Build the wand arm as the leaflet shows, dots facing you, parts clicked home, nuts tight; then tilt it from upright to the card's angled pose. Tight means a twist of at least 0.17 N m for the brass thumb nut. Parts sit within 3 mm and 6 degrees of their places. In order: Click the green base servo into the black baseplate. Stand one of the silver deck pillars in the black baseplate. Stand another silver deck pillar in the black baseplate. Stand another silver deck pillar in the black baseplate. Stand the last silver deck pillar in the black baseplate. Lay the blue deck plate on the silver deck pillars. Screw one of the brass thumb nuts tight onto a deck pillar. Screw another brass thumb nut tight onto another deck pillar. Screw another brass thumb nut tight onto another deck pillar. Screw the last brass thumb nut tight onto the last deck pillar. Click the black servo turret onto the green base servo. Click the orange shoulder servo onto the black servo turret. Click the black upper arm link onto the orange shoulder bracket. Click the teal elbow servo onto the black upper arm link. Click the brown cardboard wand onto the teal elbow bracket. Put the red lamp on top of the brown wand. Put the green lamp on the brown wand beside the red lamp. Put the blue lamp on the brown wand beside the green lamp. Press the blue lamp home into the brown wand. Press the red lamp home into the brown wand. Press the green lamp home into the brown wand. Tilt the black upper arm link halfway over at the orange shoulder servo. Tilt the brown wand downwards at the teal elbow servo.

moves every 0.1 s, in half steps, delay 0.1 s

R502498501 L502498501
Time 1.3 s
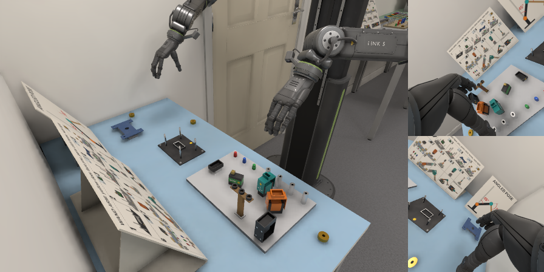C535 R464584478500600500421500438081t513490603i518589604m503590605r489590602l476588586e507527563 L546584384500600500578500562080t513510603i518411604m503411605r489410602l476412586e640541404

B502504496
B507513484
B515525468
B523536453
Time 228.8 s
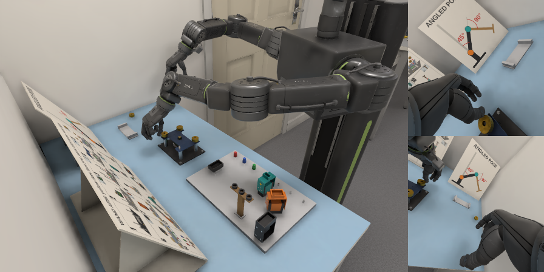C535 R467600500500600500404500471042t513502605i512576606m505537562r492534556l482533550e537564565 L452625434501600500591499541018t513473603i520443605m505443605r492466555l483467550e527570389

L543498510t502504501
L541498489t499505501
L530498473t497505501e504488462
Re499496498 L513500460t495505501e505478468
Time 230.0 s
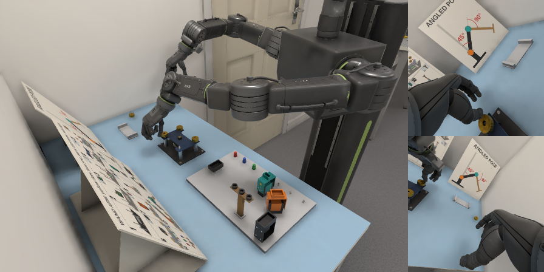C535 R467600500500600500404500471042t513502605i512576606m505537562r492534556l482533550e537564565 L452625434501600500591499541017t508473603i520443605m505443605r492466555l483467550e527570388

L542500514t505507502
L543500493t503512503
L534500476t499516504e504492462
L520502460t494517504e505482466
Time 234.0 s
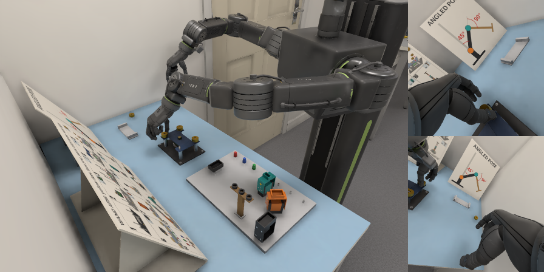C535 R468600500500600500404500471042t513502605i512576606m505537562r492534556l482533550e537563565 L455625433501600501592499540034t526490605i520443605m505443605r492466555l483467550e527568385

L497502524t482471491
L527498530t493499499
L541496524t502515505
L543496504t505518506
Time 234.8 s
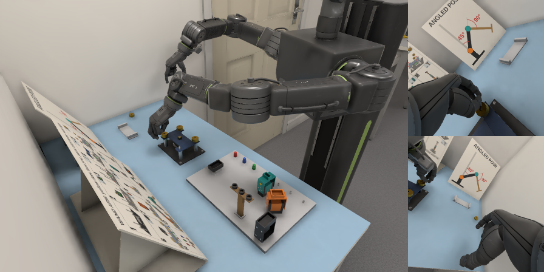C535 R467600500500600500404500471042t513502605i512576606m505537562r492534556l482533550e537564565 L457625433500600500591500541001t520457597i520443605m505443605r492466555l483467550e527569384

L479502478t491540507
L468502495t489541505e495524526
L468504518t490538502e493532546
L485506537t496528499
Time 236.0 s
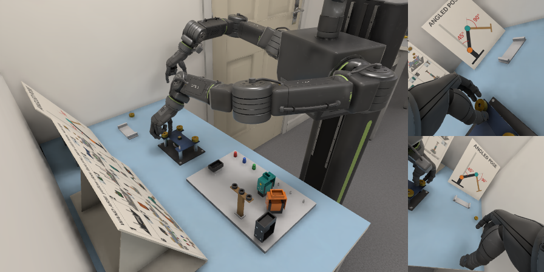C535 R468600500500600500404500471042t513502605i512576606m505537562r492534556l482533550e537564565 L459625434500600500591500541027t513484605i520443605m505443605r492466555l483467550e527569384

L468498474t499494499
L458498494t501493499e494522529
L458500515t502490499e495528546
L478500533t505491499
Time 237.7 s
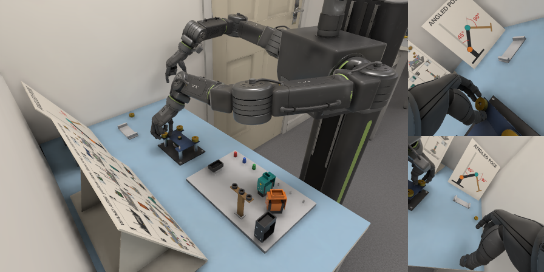C535 R467600500500600500404500471042t513502605i512576606m505537562r492534556l482533550e537563565 L459625434500600500591500541025t511481605i520443605m505443605r492466555l483467550e527569384

L509498498e499492498
L515498498t501498499e501486496
L514498502t502498499e499486502
L510498507t501499500
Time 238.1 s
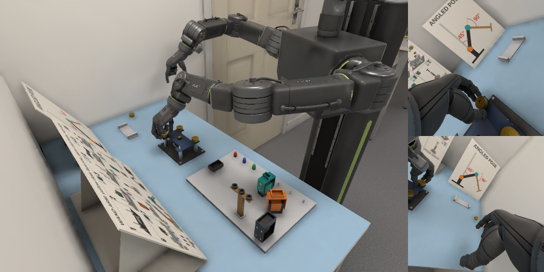C535 R467600500500600500404500471042t513502605i512576606m505537562r492534556l482533550e537563565 L460625434500600500591500541023t512479605i520443605m505443605r492466555l483467550e527568383

L500496506
L495496503
hold
hold
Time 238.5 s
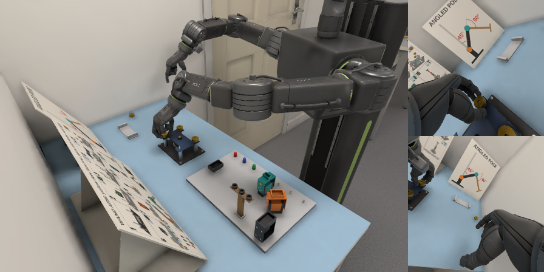C535 R467600500500600500404500471042t513502605i512576606m505537562r492534556l482533550e537564565 L460625435500600500591500541022t513478605i520443605m505443605r492466555l483467550e527567384

L501498498
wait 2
Lt500499500i500502501m500503500
Li500504501m500505500
Li500505500
Lt501486496i499505498m500505498
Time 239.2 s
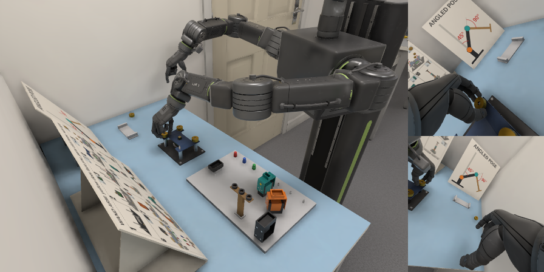C535 R467600500500600500404500471042t513502605i512576606m505537562r492534556l482533550e537564565 L460625435500600500591500541021t513478605i520444606m505446606r492466555l483467550e527567385

Lt502472489i498511495m500510494r500500498l500500498
Lt504466484i498514494m500514492
L502498499500502500500t503471488i498512495m500511494r500500497
L502498499500516500500t503467484i497515494m499515493l501500498
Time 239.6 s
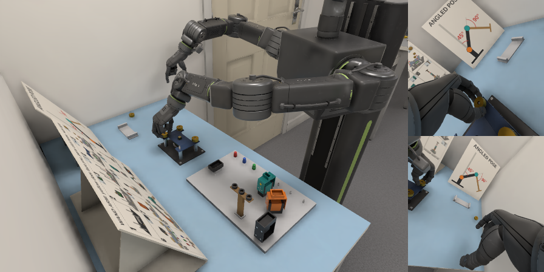C535 R468600500500600500404500471042t513502605i512576606m505537562r492534556l482533550e537564565 L460625435500600500591500541016t513475604i521447605m506447605r492466553l482467548e527567385

L504496501500532500500t504465481i497516493m498516491r500500498e503488480
L508496502499546502500t504463480i497517493m499517491r500500498l500500498
L508496502501550502500t504466482m500516492r500500498l500500498
L508496502502552501500t503470486i498516494m500515493r500500498
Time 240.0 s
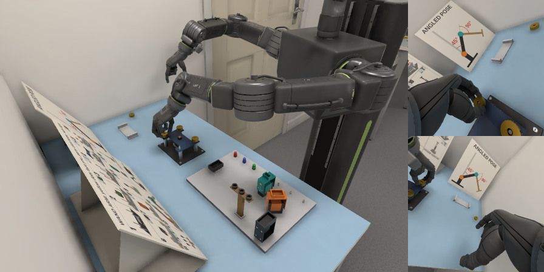C535 R467600500500600500404500471042t513502605i512576606m505537562r492534556l482533550e537564565 L460625435500600500597500525015t513474604i520446605m507446605r492466551l483467546e528566382

L508496502502552501500t504471486m496515493r500500498l500499498
L508496502500554500500i498516494m497516492
L508496502500554500500t504473488i497514495r499499498e508502471
L506498500502554501500t504475489m501515493l500499499e508504473
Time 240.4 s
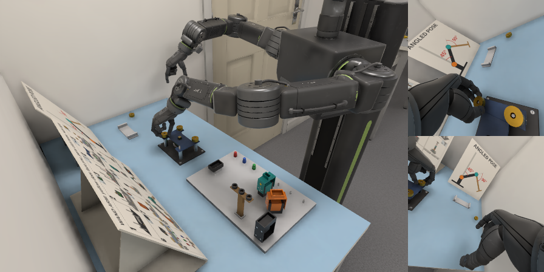C535 R467600500500600500404500471042t513502605i512576606m505537562r492534556l482533550e537564565 L460625435500600500600500496015t512473603i521445605m504446605r492466549l482466544e529566375

L506496500502554501500
L506496500502552501500t504474488i498516494r500499499
L506496500500552500500t504473488m499517492l500499499
L506496500500552500500
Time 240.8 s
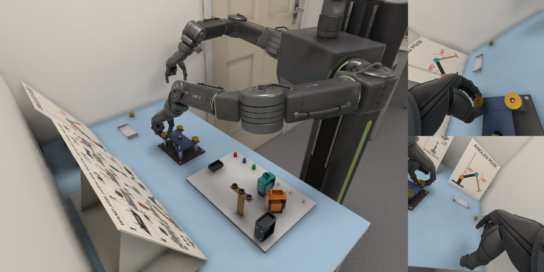C535 R467600500500600500404500471042t513502605i512576606m505537562r492534556l482533550e537564565 L460625435500600500594500467015t512473603i521445605m506445605r492465547l482465543e531567371

L506496500502554501500
L504496499502554501500
L505496497502554501500
L505496497502554501500t505475488r500499500
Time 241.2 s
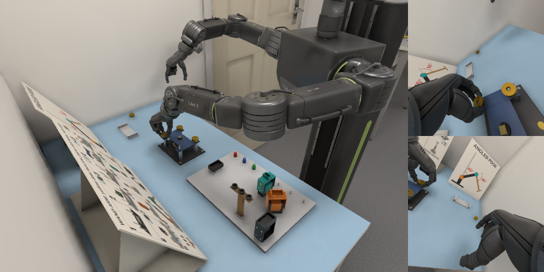C535 R467600500500600500404500471042t513502605i512576606m505537562r492534556l482533550e538564565 L460625435500600500581500441015t512473604i521445605m505445605r492465547l482465542e532570368

L505496497500554500500
L505496497500552500500
L505496497500552500500
L505496497502552501500t504474488i497517494
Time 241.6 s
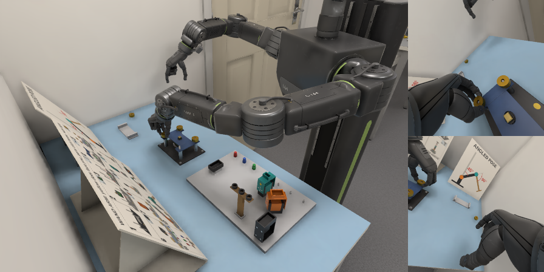C535 R467600500500600500404500471042t513502605i512576606m505537562r492534556l482533550e538564565 L460625435500600500560500420015t513473604i521445605m505445605r492464547l482465542e532574369

L505496497502554499500
L505496497502554499500
L505496497500552500500
L507496498500536500500
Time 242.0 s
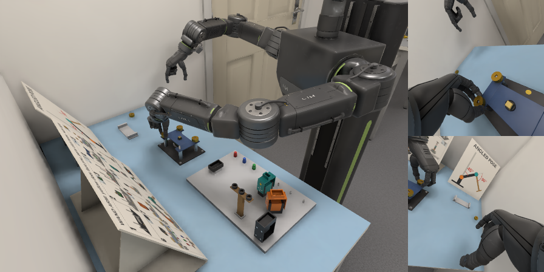C535 R467600500500600500404500471042t513502605i512576606m505537562r492534556l482533550e537564565 L460625435500600501534501406015t513472604i521445605m505445605r492464547l482465542e530579374

L507496498500520500500
L507496498500508500500
hold
hold
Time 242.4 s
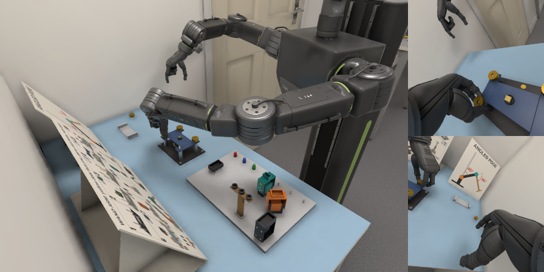C535 R467600500500600500404500471042t513502605i512576606m505537562r492534556l482533550e537564565 L460625435500600501522501403015t513473604i521445605m505445605r492464547l482465542e529579378

hold
L504496501t502487496i498509498m500509497
L501496504t501500500i500501500m500501500
Lt500501500i500499500m500499500
L501498502500494500500t500501500i500498500m500498500e496494505
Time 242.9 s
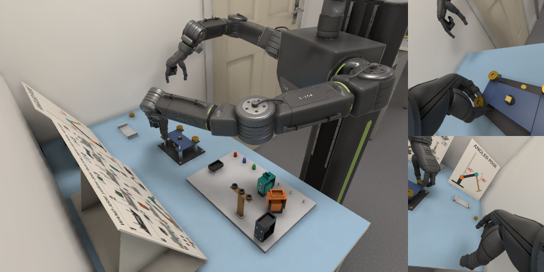C535 R468600500500600500404500471042t513502605i512576606m505537562r492534556l482533550e537564565 L460625435500600501522501402018t513475604i521444606m505445605r492464547l482465542e529579379

L502498501500460500500i500497500m500498500e505488468
L502498501498422499500t500501499i500497500m500497500
L504496501500392500500t500502499
L506498502502380501500e510436455
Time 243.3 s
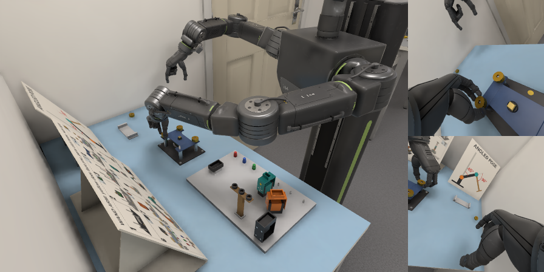C535 R467600500500600500404500471042t513502605i512576606m505537562r492534556l482533550e537564565 L459625435501600499546499411023t513477604i521441605m505442605r492464547l482465542e530577375

L506498502504376501500
L506498502504376501500t501500500
L504498501502374501500t500501501r500500501l500501501
L501496498501374502500i499500500r500502505l500502504e483468560
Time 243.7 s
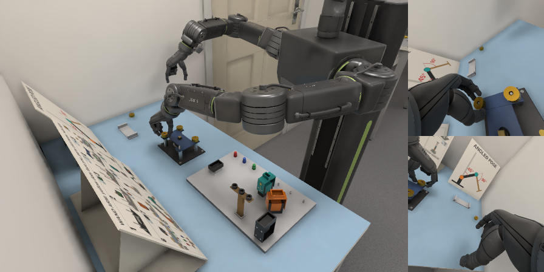C535 R468600500500600500404500471042t513502605i512576606m505537562r492534556l482533550e537564565 L460625435501600500592499460025t513479603i521441605m505441605r492464547l482465542e531567370

L501496498499372502500t500502501r500501504l500501503
L501494498499378502500l501501505e481506582
L502496499498410501500r500502503e486526565
Lr500502503l500501503
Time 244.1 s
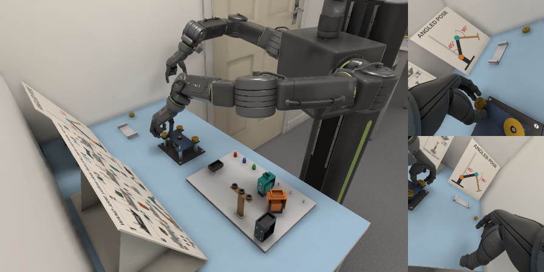C535 R467600500500600500404500471042t513502605i512576606m505537562r492534556l482533550e537564565 L460625435500600501596499527027t513480605i521440605m505441605r492465551l482467547e528564380

hold
L505500497500494500500l500500501
Lr500499501
Ll501500501
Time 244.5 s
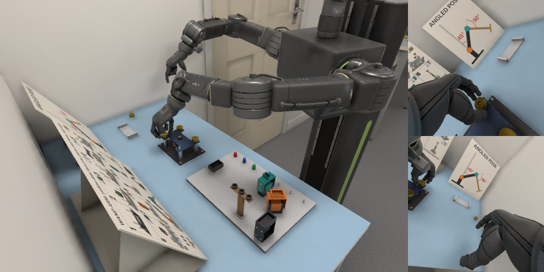C535 R467600500500600500404500471042t513502605i512576606m505537562r492534556l482533550e537564565 L460625435500600500591500541027t513481605i520440605m505441605r492467554l482467549e527567385

hold
Lr500500501
L502498501t500495500i499506500m500505500
hold
Lt500495500i500506500m500505500
L502498501t500499500i500501500m500501500
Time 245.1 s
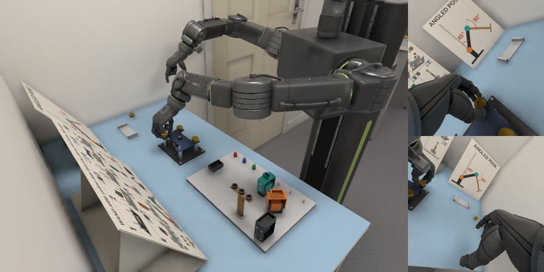C535 R467600500500600500404500471042t513502605i512576606m505537562r492534556l482533550e537564565 L460625435500600500591500541020t513478605i520445606m505445605r492467555l482467550e527567385

L502498501500508500500t502483494i499509497m500507496r500499499l500500499
L504498501500524500500t504467485i497516493m500515492r500500498l500500498
L506498500500540500500t506461478i497520491m499519490r500500497e507492469
L508498500500548500500t504469485i498516494m499514493l501500498
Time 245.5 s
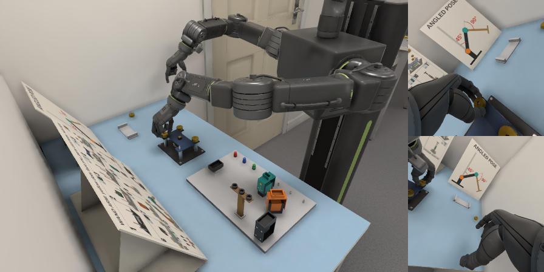C535 R467600500500600500404500471042t513502605i512576606m505537562r492534556l482533550e537564565 L460625435500600500594500535016t513475604i520447605m506446604r492466554l482467549e527567384

L510498501500552500500t504472487i498515495m499514494r500500498l501500498
L508498502502552501500t503472487i497515494r500500498
L506498500502552501500t503475489i497515494m500514494r500500498l500500498
L506498502502552501500
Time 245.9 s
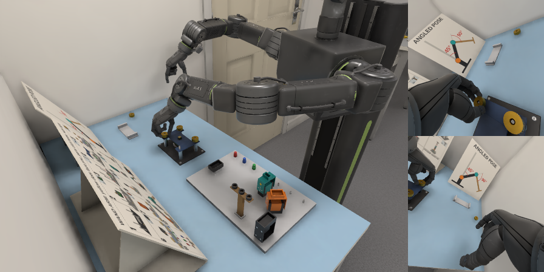C535 R467600500500600500404500471042t513502605i512576606m505537562r492534556l482533550e537564565 L460625435500600500600500507015t513473604i521446605m505445605r492467551l483467547e529566378

L506498502500554500500t503474488i497516494m500515493r500500498l500500498
L506498500500554500500e507504475
L506498500501554498500t503475489r500499498l500499498
L506498500502552499500
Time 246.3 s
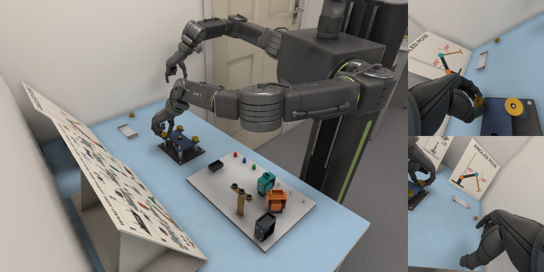C535 R467600500500600500404500471042t513502605i512576606m505537562r492534556l482533550e537564565 L460625435500600500597500477015t512473604i521446605m505445605r492467549l482467545e530567372

L506498500502552499500t503476490i497515494m499515493
L506498500502552501500
L507498498502552501500t504477490r499499499l500499499
L505498497502554501500
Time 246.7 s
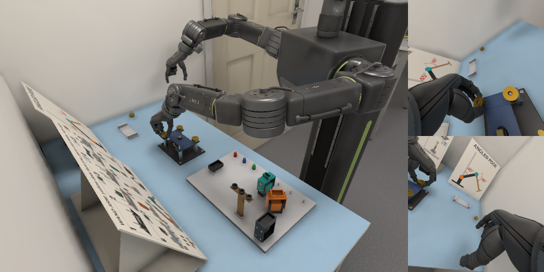C535 R467600500500600500404500471042t513502605i512576606m505537562r492534556l482533550e538564565 L460625435500600500587500450015t512473604i520446605m505445605r492466548l482466544e531568369

L505498497500554500500t505475489i497516494
L505498497500554500500t505473487i497517493m500517492r500499499
L505498497500552500500t504471486i497518493
L505496497500552500500i497519493
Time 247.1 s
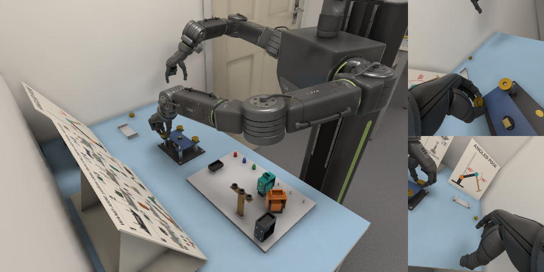C535 R467600500500600500404500471042t513502605i512576606m505537562r492534556l482533550e538564565 L460625435500600500568500427015t513473604i520445605m505445605r492465547l482465543e532572368

L505496497502552499500m499518491r500499500
L505498497501554498500
L505498495501554498500
L504498495500552500500t503472486m502515492
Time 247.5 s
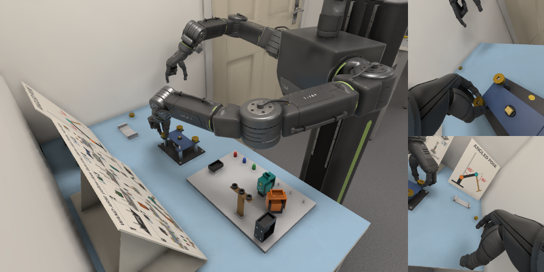C535 R468600500500600500404500471042t513502605i512576606m505537562r492534556l482533550e538564565 L460625435500600501544500410014t514473604i518445605m501447604r492464547l482465543e531577372

L504498495502544501500
Lt500473487i499520492m503514493
L505496497500514500500
hold
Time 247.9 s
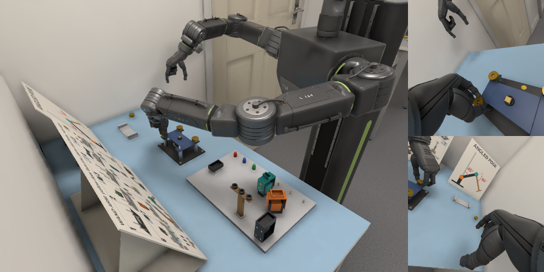C535 R467600500500600500404500471042t513502605i512576606m505537562r492534556l482533550e537563565 L460625435500600501523501403014t515473604i518444606m502447604r492464547l482465543e529579378

Lt499474488
Lt499475489i499519493
Lt499481492i499514495m501511495
L502498499t500493498i499505499m501504499
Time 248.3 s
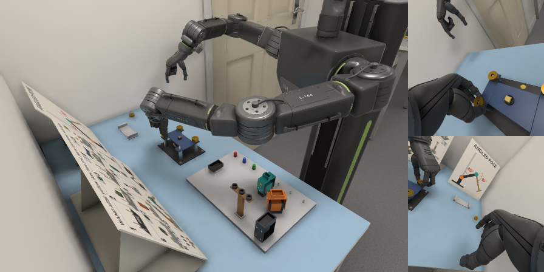C535 R467600500500600500404500471042t513502605i512576606m505537562r492534556l482533550e537563565 L460625435500600501522501402015t513473604i520445605m503446605r492464547l482465543e529579378

L501498502t501500500i499499500m499500500
L499498502t501501500i499498500m500499500
L499498502500492500500t501501500i499498500m499498500
L499498502500460500500t501501500i499497500m500498500e504486470
